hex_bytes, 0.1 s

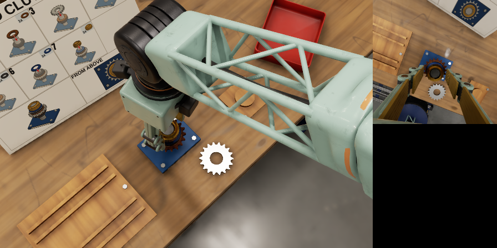R -35 813 289, 0 100 0, 52 0 85, 64. Camera 930, 1 94 34, 100 -1 0

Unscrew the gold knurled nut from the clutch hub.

7FC7FC7F7800800800DC6
